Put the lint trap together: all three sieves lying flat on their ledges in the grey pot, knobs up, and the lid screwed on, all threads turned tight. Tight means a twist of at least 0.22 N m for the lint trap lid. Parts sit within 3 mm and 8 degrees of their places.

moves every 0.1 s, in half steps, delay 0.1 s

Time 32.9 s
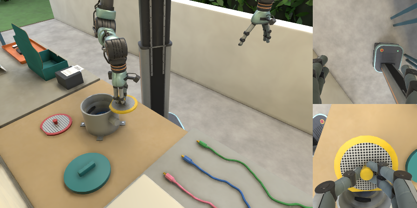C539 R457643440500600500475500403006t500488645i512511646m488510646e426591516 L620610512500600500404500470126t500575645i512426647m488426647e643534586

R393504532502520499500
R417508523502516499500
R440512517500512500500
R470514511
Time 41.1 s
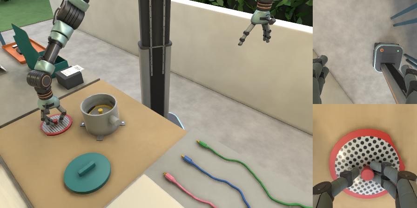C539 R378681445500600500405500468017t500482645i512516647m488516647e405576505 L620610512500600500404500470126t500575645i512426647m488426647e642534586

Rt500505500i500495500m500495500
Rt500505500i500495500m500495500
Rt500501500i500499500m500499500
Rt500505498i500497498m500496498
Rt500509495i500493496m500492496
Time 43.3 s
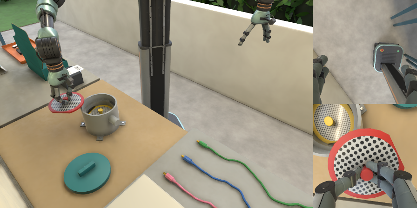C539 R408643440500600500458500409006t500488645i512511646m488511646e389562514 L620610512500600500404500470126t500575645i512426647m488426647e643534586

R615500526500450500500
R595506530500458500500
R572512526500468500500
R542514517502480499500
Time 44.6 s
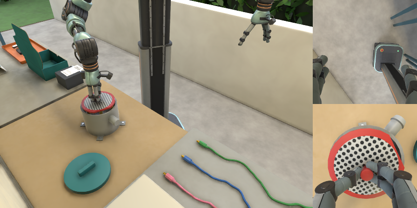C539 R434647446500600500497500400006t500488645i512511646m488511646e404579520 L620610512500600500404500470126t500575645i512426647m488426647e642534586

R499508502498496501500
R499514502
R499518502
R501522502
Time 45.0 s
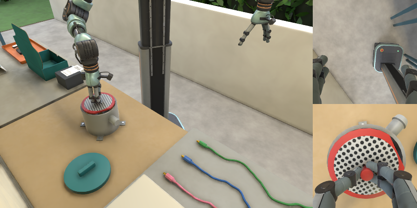C539 R434649447500600499499499400006t500488645i512511646m488511646e406581521 L620610512500600500404500470126t500575645i512426647m488426647e642534586

R499524502
R499522502
R499518502
R499516502t500510496m500490496
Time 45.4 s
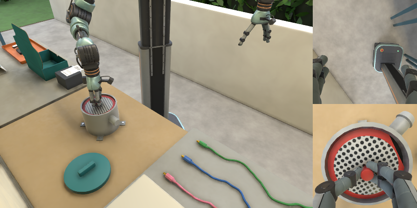C539 R434654447500600499499499400006t500488644i512511646m488511646e408583521 L620610512500600500404500470126t500575645i512426647m488426647e642534586

R499514502
R499510502
R499504502
R499502502
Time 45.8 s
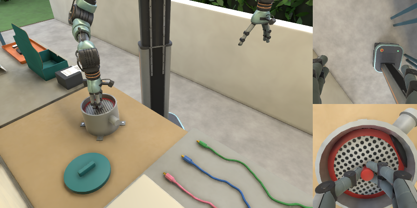C539 R434657447500600499499499400006t500488645i512511646m488511646e410584522 L620610512500600500404500470126t500575645i512426647m488426647e642534586

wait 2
Rt500505498i500496498m500495498
Rt500499500i500499500m500499500
Rt500498500i500501500m500502500
Rt500497500i500503500m500503500
Rt500496500i500504500m500504500
Rt500491500i500509500m500509500
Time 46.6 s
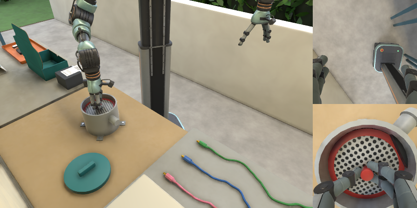C539 R434657447500600499499499400011t500486644i512513646m488514646e410584522 L620610512500600500404500470126t500575645i512426647m488426647e642534586

Rt500490501i500510501m500510501
Rt500490501i500510500m500509500
Rt500493501i500508500m500507500
Rt500494501m500505500
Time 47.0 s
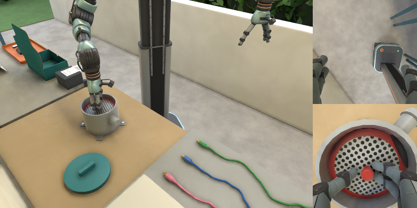C539 R434657447500600499499499400030t500476645i512524646m488523646e410584522 L620610512500600500404500471126t500575645i512426647m488426647e642534586

R498500501t500500501i500499500m500499500
R498498501t500507499i500493499m500493499
R499490498t500512497i500489498m500489498
R499478496500500500500t500512496i500490498m500490498
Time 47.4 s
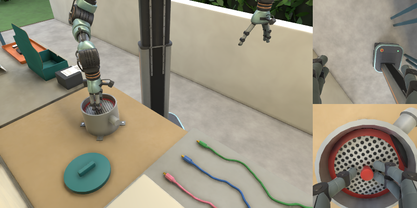C539 R434657446500600499499499400021t500481644i512520645m488519645e410584521 L620610512500600500404500470126t500575645i512426647m488426647e642534586

R499462498t500496501i500502501m500502501
R500448500t500491503m500505502
R498446501t500491503i500506502m500506502
R499454502t500497501i500503501m500503501
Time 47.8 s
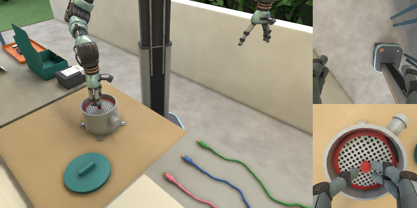C539 R434648446500600499499499400027t500477646i512521646m488521647e405580520 L620610512500600500404500470126t500575645i512426647m488426647e642534586

R499470502i500501500m500501500
hold
Rt500501500
hold
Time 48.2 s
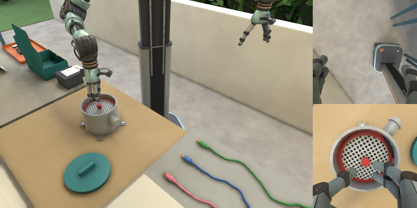C539 R434644446500600499499499400028t500477646i512522646m488522647e403578519 L620610512500600500404500470126t500575645i512426647m488426647e642534586

hold
B503499500
B514497499
B529493498
R500502494 B543489497
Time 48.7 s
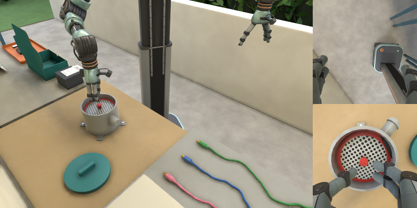C539 R434643443500600498498498400027t500477646i512522646m488522647e403578514 L620609509500600499404500471126t500575645i512426647m488426647e643534580

B553486497
B557485497
B556485497
B550486497
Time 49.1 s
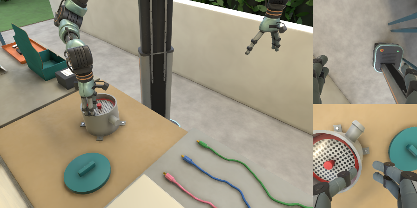C539 R434644417500600500498500400027t500477646i512522646m488522647e403578491 L621610480500600501404500472126t500575645i512426647m488426647e644534555

R497496511500500500500 B539489497
R497494513 B524494498
B510498499
hold
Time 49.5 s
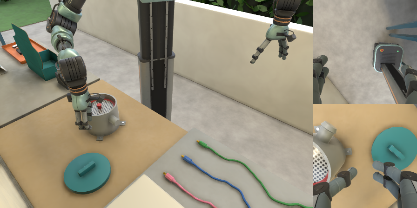C539 R433645405500600500497500400027t500478646i512522646m488522647e403578480 L620610467500600501404500472126t500575645i512426647m488426647e645533542

hold
hold
hold
hold
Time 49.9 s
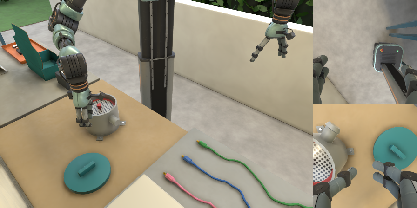C539 R434644407500600499497499400027t500478646i512522646m488522647e404578480 L620610470500600500404500472126t500575645i512426647m488426647e644534543

hold
hold
hold
hold
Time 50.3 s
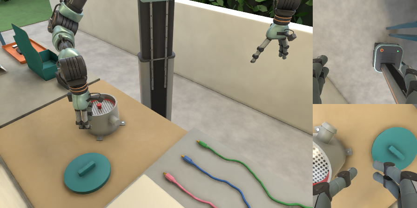C539 R434644406500600500497500400027t500478646i512522646m488522647e404578480 L620610469500600500404500472126t500575645i512426647m488426647e645534543

R499498502500498500500
R499506490500490500500
R499516475500480500500
R498528455500464500500
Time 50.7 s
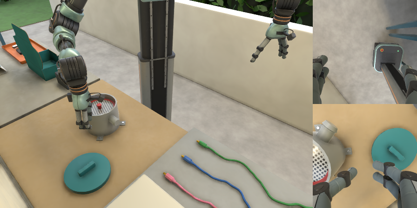C539 R434646404500600500504500400027t500478646i512522646m488522647e406580478 L620610469500600500404500472126t500575645i512426647m488426647e644534543

R495538439500448500500
R495546429500438500500
R494550427500434500500
R494550427498434501500
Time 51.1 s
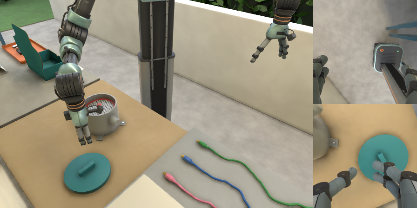C539 R433655390500600501544501410027t500478646i512522646m488522647e419585467 L620610469500600500404500472126t500575645i512426647m488426647e645534543

R494546435498442501500
R496542449498454501500
R497538466498468501500
R498528484498482501500
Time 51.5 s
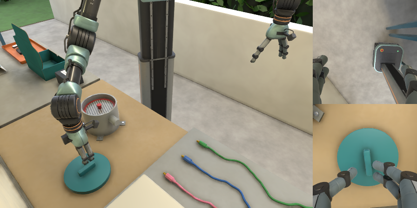C539 R432665378500600500571500430027t500478646i512522646m488522647e428585455 L620610469500600500404500472126t500575645i512426647m488426647e645534543

R499516496500492500500
R499508502
hold
hold
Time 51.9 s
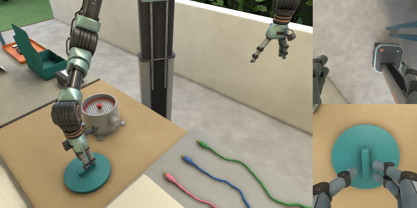C539 R432667378500600500574500432027t500478646i512522646m488522647e430585453 L620610469500600500404500472126t500575645i512426647m488426647e645534543

hold
R500506500
R500514500498500501500
R500526500
R498534501
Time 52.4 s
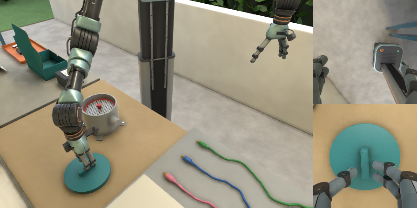C539 R432670377500600500574500432027t500478646i512522646m488522647e431585452 L620610469500600500404500472126t500575645i512426647m488426647e645534543

R500534500500502500500
R500530500
R499522502
R499512502
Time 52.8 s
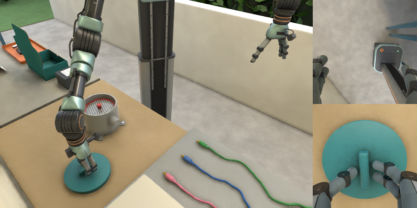C539 R432677377500600500573500432027t500478646i512522646m488522647e435584449 L620610469500600500404500472126t500575645i512426647m488426647e645534543

R499504502
hold
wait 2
Rt500505500i500496500m500495500
hold
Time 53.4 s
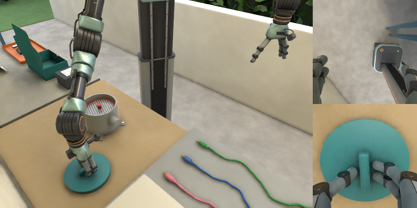C539 R432678377500600500573500432027t500478646i512522646m488522647e435584448 L620610469500600500404500472126t500575645i512426647m488426647e645534543

Rt500505500i500496500m500495500
Rt500505500i500495500m500495500
Rt500505500m500495500
Rt500501500i500495500m500495500
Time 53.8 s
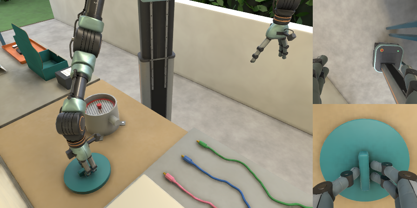C539 R432678377500600500573500432015t500484646i512516646m488516647e435584448 L620610469500600500404500472126t500575645i512426647m488426647e645534543

Ri500495500m500499499
Rt500506498i500497499m500496498
Rt500515494i500493497m500490496
Rt500522490i500487494m500485494
R499494502t500522489i500485493m500483493
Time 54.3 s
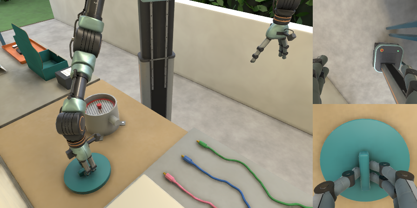C539 R432678377500600500573500432011t500486645i512514646m488514646e435584448 L620610469500600500404500472126t500575645i512426647m488426647e645534543

R499486502
R499470504500494500500
R500454506500484500500i500484493
R499436513498470501500
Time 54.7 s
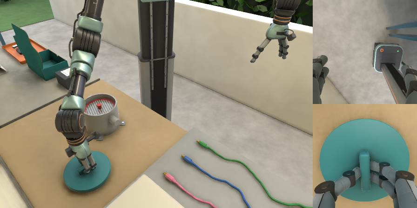C539 R432673377500600500576500435010t500487645i512514646m488514646e432585452 L620610469500600500404500472126t500575645i512426647m488426647e645534543

R498426523500456500500
R499422534500444500500
R501416541500434500500
R501418549502428499500
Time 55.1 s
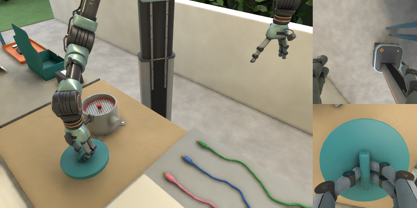C539 R432657384499600499595500469010t500487645i512514646m488514646e422585462 L620610469500600500404500472126t500575645i512426647m488426647e645534543

R500418558502422499500
R499430573500418500500
R500444591500412500500
R501464610502408499500
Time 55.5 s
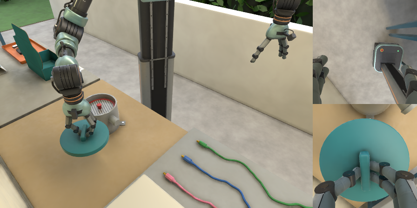C539 R433643398499600499596501527010t500487645i512514646m488514646e407580474 L620610469500600500404500472126t500575645i512426647m488426647e645534543

R502480620502406499500
R502490628502404499500
R504496626502406499500
R504500619502412499500
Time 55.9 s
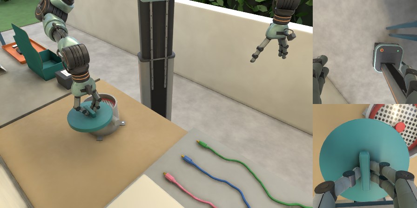C539 R433640423499600499558501581010t500487645i512514646m488514646e389563487 L620610469500600500404500472126t500575645i512426647m488426647e645534543

R502502613502414499500
R501504593501430498500
R501510570501448498500
R500514544500468500500
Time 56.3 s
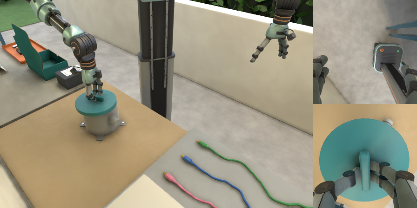C539 R434642443500600500510500599010t500487645i512514646m488514646e380547490 L620610469500600500404500472126t500575645i512426647m488426647e644534543

R502512520500484500500
R500508508
hold
hold
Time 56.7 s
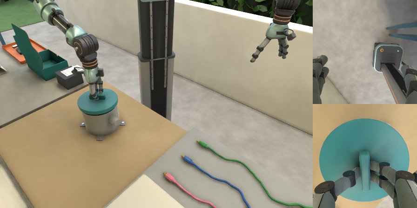C539 R434644446500600500503500600010t500487645i512514646m488514646e382550495 L620610469500600500404500472126t500575645i512426647m488426647e644534543

hold
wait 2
R498498501
hold
hold
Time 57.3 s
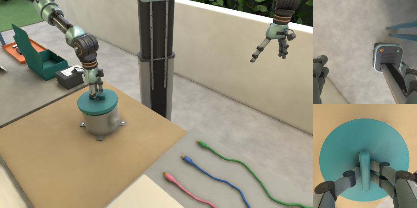C539 R434644446500600500503500600010t500487645i512514646m488514646e382550494 L620610469500600500404500472126t500575645i512426647m488426647e644534543

hold
R501500502
R502502499502500499500
R502506499
R502508499502500499500
